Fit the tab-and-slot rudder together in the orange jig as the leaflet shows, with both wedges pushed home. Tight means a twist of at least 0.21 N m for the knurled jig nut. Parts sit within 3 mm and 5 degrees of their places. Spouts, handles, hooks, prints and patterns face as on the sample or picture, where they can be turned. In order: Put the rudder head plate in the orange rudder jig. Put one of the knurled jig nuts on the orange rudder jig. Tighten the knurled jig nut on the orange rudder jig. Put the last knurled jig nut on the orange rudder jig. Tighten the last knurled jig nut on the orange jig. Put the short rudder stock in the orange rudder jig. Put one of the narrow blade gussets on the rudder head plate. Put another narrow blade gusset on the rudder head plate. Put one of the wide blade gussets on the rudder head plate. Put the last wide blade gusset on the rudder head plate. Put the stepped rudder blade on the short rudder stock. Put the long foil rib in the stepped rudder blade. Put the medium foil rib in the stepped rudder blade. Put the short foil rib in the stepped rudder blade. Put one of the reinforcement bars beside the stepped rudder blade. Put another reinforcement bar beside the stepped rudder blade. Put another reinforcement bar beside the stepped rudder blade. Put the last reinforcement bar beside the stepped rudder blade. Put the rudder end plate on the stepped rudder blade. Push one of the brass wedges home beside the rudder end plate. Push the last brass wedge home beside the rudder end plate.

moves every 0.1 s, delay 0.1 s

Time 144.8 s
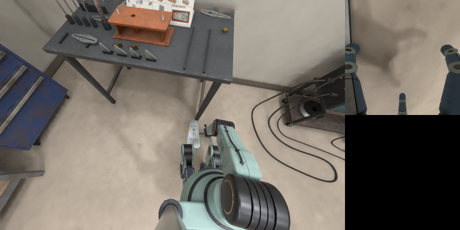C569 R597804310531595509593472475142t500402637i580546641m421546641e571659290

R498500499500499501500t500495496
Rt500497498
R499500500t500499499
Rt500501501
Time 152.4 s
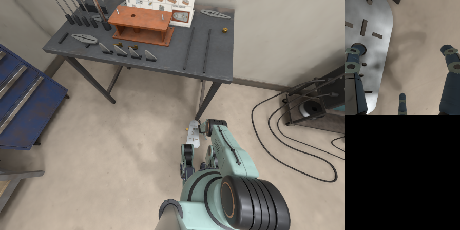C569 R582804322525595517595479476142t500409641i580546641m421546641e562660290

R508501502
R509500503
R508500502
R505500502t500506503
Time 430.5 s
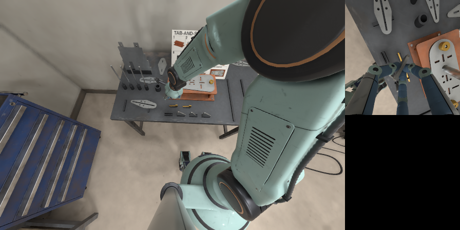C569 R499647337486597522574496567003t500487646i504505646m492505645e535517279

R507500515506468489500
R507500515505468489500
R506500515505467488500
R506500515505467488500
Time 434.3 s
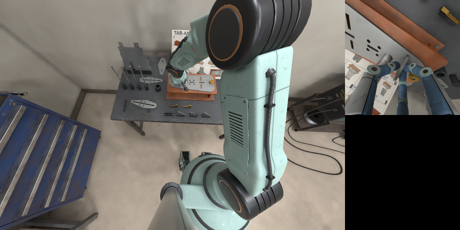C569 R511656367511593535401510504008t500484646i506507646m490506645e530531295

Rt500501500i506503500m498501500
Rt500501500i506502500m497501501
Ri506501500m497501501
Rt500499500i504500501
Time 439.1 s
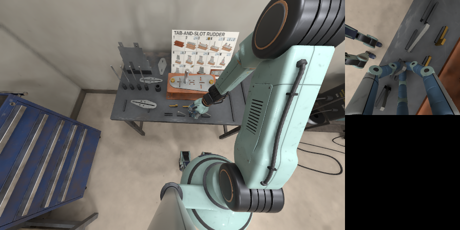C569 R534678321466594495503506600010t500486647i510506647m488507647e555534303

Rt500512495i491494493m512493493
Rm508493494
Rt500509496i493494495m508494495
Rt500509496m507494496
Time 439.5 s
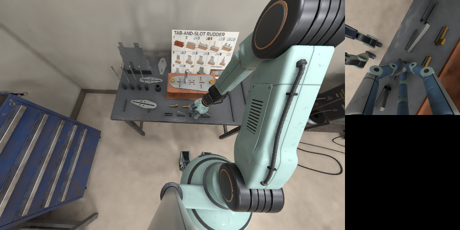C569 R534678321466594495503506600004t500488646i506506645m493506645e555534303

hold
hold
R500489500t500510495i493493495m508493495
R500476500500498500500
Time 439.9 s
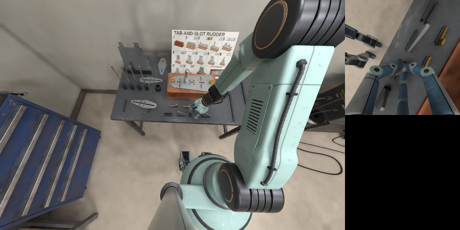C569 R534678321466594495503506600004t500488646i506506645m494506645e555534303

R500460500501492499500
R500448500502485497500i492493494m508493494
R499440499502482496500
R499437499502480497500
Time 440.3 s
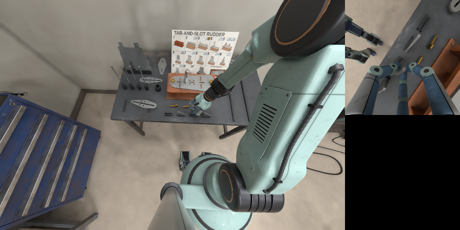C569 R534662321468595493491504600003t500488646i506506645m494506645e554522290

R499437500501480497500
R499437503501479497500
R495440513500477497500
R490446525500475498500
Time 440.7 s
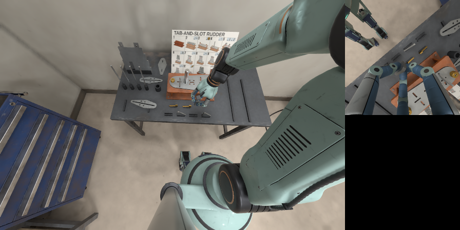C569 R534635322476596488463502593003t500488646i506506645m494506645e553510270

R484463541499475498500
R480481553499476499500
R477493560498477500500
R476499561499478500500
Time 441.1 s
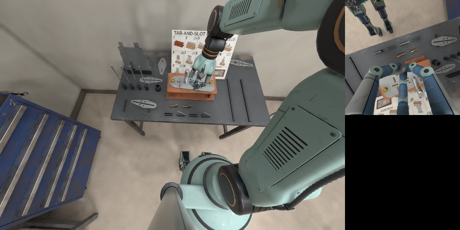C569 R528618337485597480432505573003t500488646i506506645m494506645e549513275

R476501560499480500500
R476503560498479500500
R478515556498477501500
R480530550497476501500
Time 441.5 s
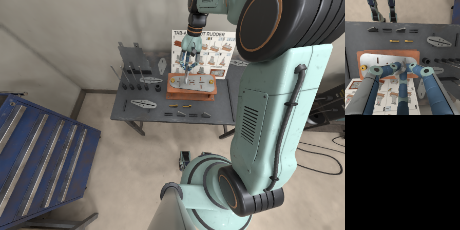C569 R518617363493596473413507548003t500488646i506506645m494506645e541531299

R487546531497476501500
R493557514497478502500
R498556505497482502500
R499550502498486502500
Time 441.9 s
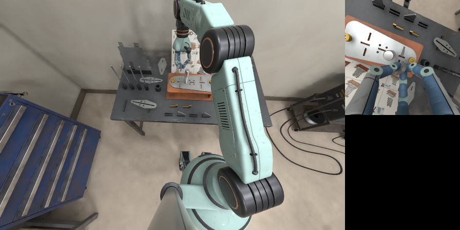C569 R513635377502594467401508515003t500488646i506506645m494506645e534558315

R499536501499492501500
R500523499
R500512499
hold
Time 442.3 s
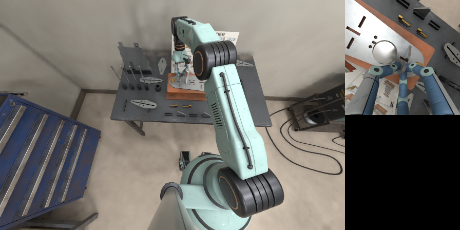C569 R512652377506594465400507501003t500488646i506506645m494506645e532568319

hold
hold
R500500500501500499500
R499503499503500498500
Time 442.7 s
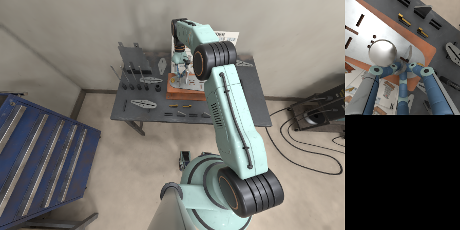C569 R512653378506594466400507502003t500488646i506506645m494506645e532568319

R498504498504500497500
R499505499
R500506500
R501506501
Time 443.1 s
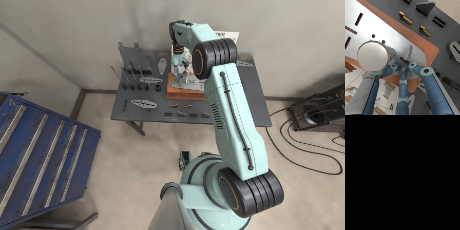C569 R512655377509595469400510502003t500488646i506506645m494506645e531566318

R500504500
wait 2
Ri493494495m507494495
Rt500505498i496497498m504497498
Rt500499500i501500500m499500500
R500501500t500497500i502501500m498501500
Rt500496500i504502500m496502500
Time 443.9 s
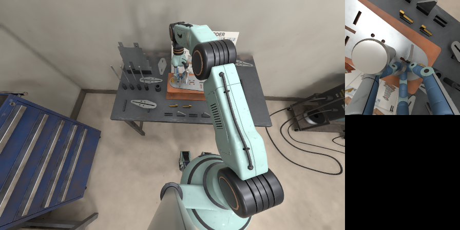C569 R512656377509595469400510502004t500487647i507506645m494506645e530567318

Rt500497500
Rt500498500
Ri503501501m497501501
Ri504501501m496501501
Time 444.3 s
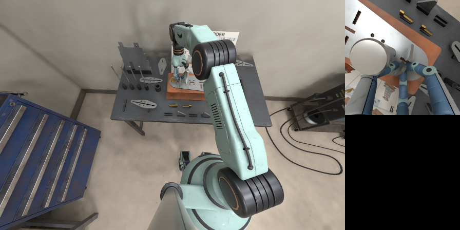C569 R512656377509595469400510502012t500483647i510508645m490508645e530567318

Rm496501501
Ri503501501
Ri502500501m498500501
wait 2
R500494501
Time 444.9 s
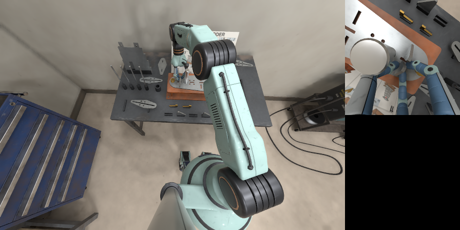C569 R512656377509595469400510502018t500483647i515509646m485509647e530567318

R500484502i499500500m501499500
R499473503501502499500
R499464502501506498500
R499454501502511497500
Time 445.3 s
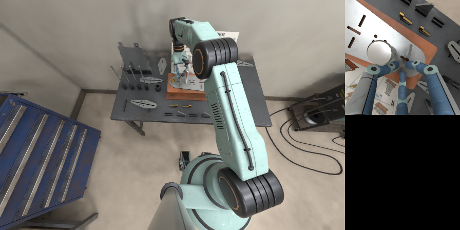C569 R512650378509595470401510503018t500483647i514509647m486508647e531564317

R500446499504517496500
R501444489505521495500
R501450475505524494500
R501464460505525495500
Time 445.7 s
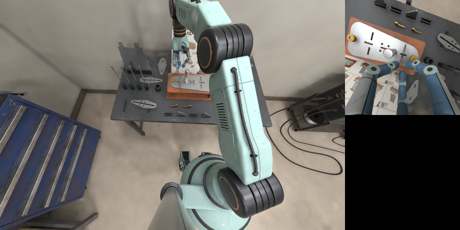C569 R512628377507596473405515527017t500483647i514509647m486508647e532551311

R501482447505524496500
R502494441504522496500
R502499440503521496500
R502502439503521497500
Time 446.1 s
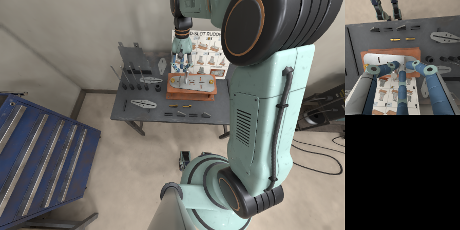C569 R512618356505598479421517560017t500483647i514509647m486508647e537526292

R502504439503522497500
R502516445503524497500
R502532454504526497500
R501545470504525498500
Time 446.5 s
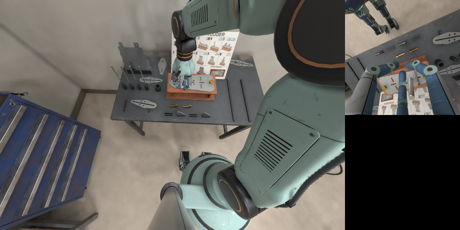C569 R513621331503599484447515583017t500483647i514509647m486508647e542512274

R501554486503524498500
R500559495503522499500
R500560499503521499500
R501556500503519499500
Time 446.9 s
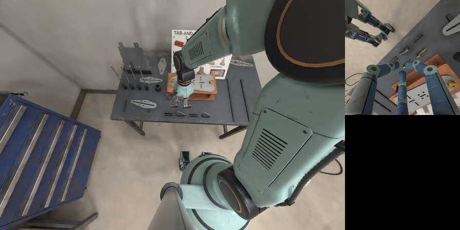C569 R513643322501599489480511597017t500483647i514509647m486508647e539515278

R501548500503515500500
R500537500502510500500
R500525500
R500513500
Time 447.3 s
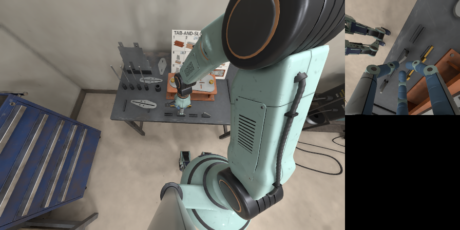C569 R514664322500600492503508600017t500483647i514509647m486508647e534525290

hold
hold
R500501500
R499507501501500500500
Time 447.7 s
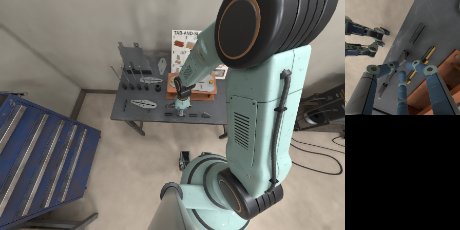C569 R514668322500600492504508600017t500483647i514509647m486508647e533527293

R499513501
R498517500
R499519500501500500500
R499516501
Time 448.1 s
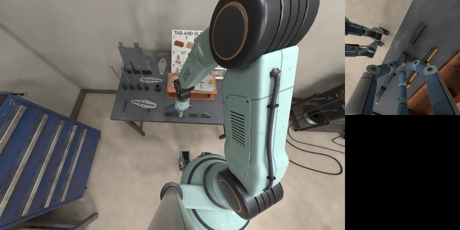C569 R513673322500600493504507600017t500483647i514509647m486508647e531531296

R499512501501500501500
R499506500
R500502500
hold
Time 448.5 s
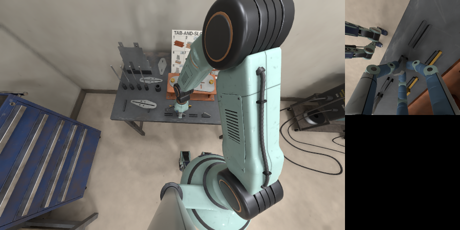C569 R513678323499600494504506600017t500483647i514509647m486508647e530534299

hold
Rt500505500i496497500m504498500
hold
Rt500505500i496497500m505497500
Rt500501500i495497500m505497500
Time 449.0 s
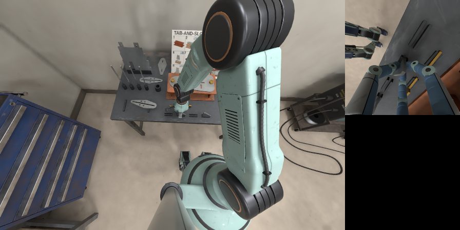C569 R513678323499600494504506600011t500486647i511507647m489507647e530534299

Ri495497500m500499500
Rt500500499i495497499
Ri494496499m499500499
Rt500506498i496497497m507496497
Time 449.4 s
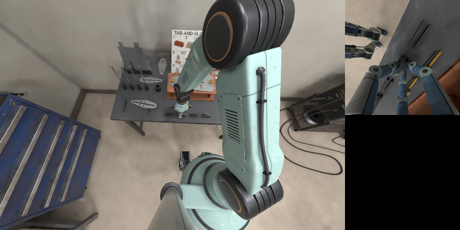C569 R513678323499600494504506600008t500485647i507505647m490506647e530534299

Rt500510496i493495495m511494495
Rt500512494i491493493m513492493
Rm510493494
Rt500511495m508493495
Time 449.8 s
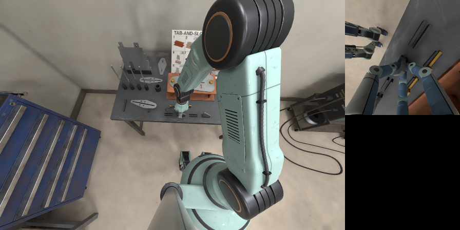C569 R513678323499600494504506600003t500487647i506505646m494505646e530534299

Rt500510496
Ri491492494
hold
R500498500t500511495i490493493m511493493
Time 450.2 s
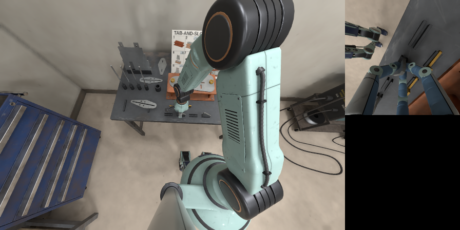C569 R513678323499600494504506600003t500487647i506505646m494505646e530534299

R500490500500501500500
R502480502500503500500t500511494i489492492
R507475508500510500500
R513472515500519500500m511492493
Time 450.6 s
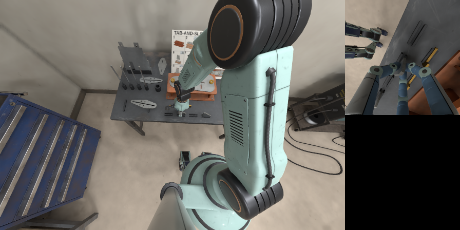C569 R513672323499600494507506600003t500487647i506505646m494505646e531531296

R519467521500527499500
R523462525500532499500
R524460527500534500500
R524459528501534500500
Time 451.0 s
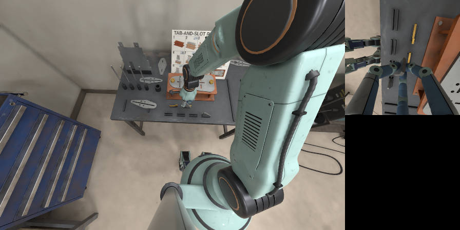C569 R522657333497600496548505588003t500487647i506505646m494505646e539524290

R525465529500534500500
R527473531500535500500
R530487534500534500500
R532498537499534500500
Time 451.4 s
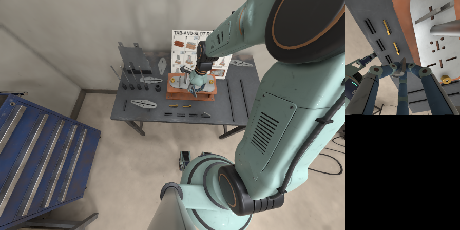C569 R533644346495600498585505552003t500487647i506505646m494505646e547519286

R531506537499532500500
R529509534500528500500
R524510526500523500500
R518512520500518501500
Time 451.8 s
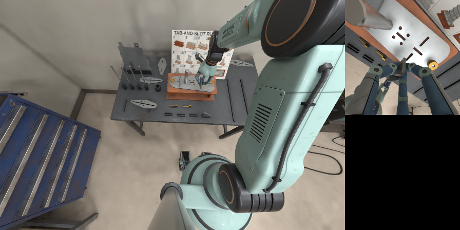C569 R546646361493600499599507509003t500487647i506505646m494505646e552526294

R510514512500510500500
R503514504
R500509500501500500500
hold
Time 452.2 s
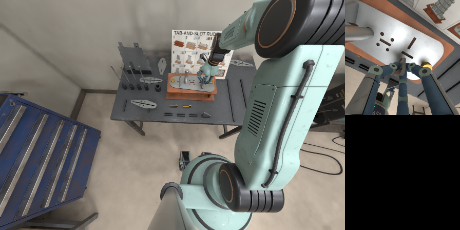C569 R550652366493600500600507496003t500487647i506505646m494505646e554531300

hold
hold
R499500500
R499502501499500499500
R499504501497501498500
